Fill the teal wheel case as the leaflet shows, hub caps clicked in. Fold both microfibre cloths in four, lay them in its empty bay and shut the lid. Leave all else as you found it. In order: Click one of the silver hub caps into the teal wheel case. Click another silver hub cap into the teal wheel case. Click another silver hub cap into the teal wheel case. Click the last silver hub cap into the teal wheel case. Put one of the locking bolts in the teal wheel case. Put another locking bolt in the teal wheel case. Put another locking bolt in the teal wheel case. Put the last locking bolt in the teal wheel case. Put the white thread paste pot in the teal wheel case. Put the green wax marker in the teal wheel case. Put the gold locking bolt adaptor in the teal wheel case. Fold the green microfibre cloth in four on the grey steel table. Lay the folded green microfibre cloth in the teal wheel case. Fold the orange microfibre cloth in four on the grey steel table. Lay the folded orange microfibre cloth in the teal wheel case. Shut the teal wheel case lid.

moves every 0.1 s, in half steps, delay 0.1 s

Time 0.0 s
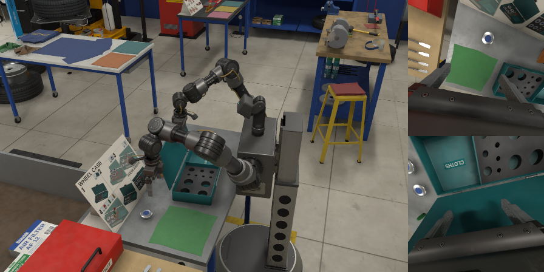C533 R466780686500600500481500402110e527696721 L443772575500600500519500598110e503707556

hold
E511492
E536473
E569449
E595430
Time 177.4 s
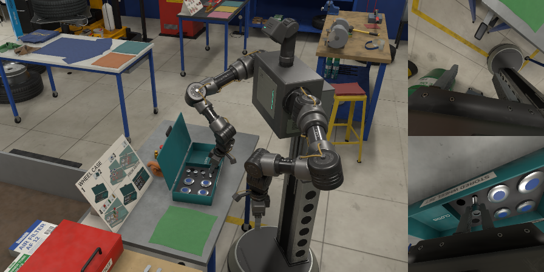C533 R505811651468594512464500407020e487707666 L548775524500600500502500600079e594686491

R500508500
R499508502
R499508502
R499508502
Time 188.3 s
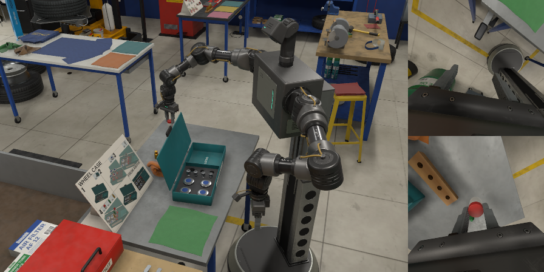C533 R445799759500600500417500555031e493695770 L548775524500600500502500600079e594686491

R599488521500470500500
R610494495500468500500
R615496476501466498500
R613498469501466498500
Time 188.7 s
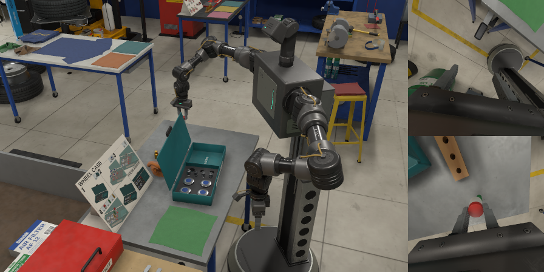C533 R466797763499600500406499535031e508691785 L548775524500600500502500600079e594686491

R611498464499466497500
R608498461498464499500e542498526
R596500448498462499500e519498511
R579500435500462500500
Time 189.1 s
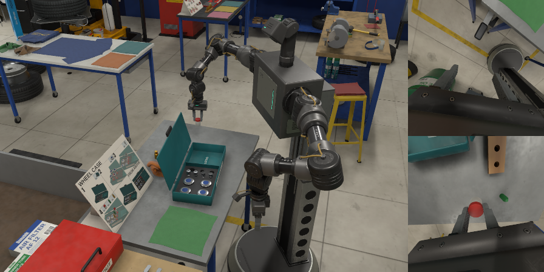C533 R489796755499600500401499511031e519690793 L548775524500600500502500600079e594686491

R555502431501460498500
R532502431501460498500
R514502426499460497500
R503504422498460499500
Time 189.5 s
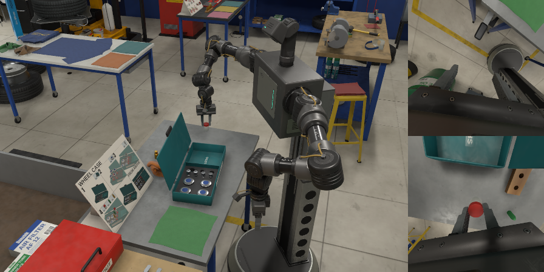C533 R499796741500600500402500482031e514692790 L548775524500600500502500600079e594685491

R494504417500460500500e421510431
R487504412500460500500e417510417
R482504410500460500500e421508412
R482504408500460500500
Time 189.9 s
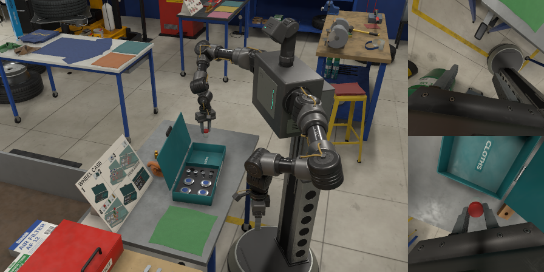C533 R497797723500600500411500454031e499694777 L548775524500600500502500600079e594686491

R482504408500460500500
R484504409498460499500
R483504411498460499500
R483504413500460500500
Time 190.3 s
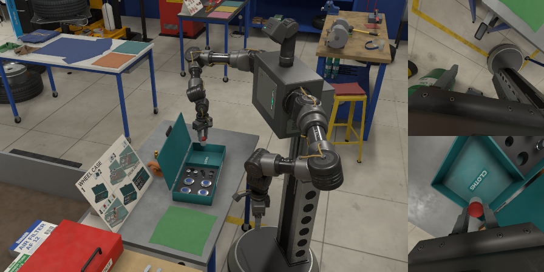C533 R494798704500600500428500431031e485697758 L548775524500600500502500600079e594686491

R480506414499460502500
R479508418500462500500
R468510412500464500500e474502408
R459514408500464500500e478502403
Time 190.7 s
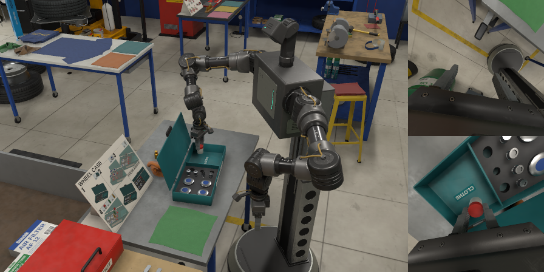C533 R489800687500600500450500413031e478699740 L548775524500600500502500600079e594686491

R453518413499466502500
R455522424499470502500
R468528448499480502500
R483532477
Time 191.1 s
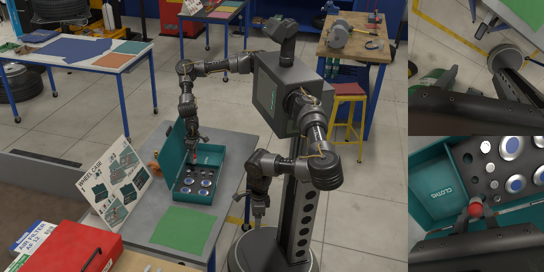C533 R480804669500600500471500404031e474700721 L548775523500600500502500600079e594686491

R493522495
hold
hold
R502500501
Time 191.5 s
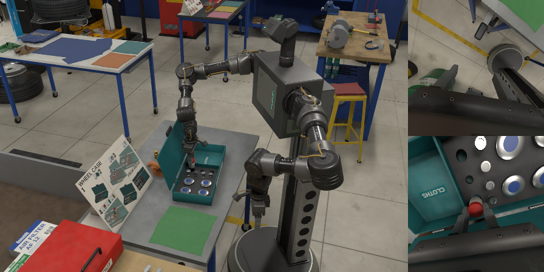C533 R479808668499600500473500404031e474703717 L548775524500600500502500600079e594686491

hold
hold
hold
R500504500
